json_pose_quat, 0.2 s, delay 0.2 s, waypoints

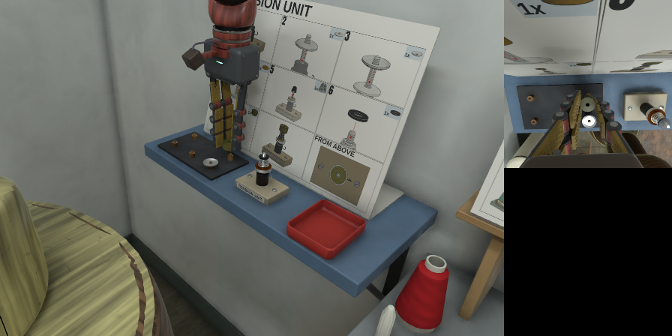R 560 94 53, 1 1 -100, -23 -97 -1, 23. Base. Camera -24 -294 409, 74 43 -51, 52 -85 5
{"arm": {"position": [0.560, 0.094, 0.053], "rotation": [0.003, -0.993, 0.114, -0.004], "gripper": 0.023}, "base": [0.000, 0.000, 0.000]}

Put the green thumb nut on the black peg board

{"arm": {"position": [0.561, 0.092, 0.047], "rotation": [0.005, -0.993, 0.119, -0.003], "gripper": 0.018}}
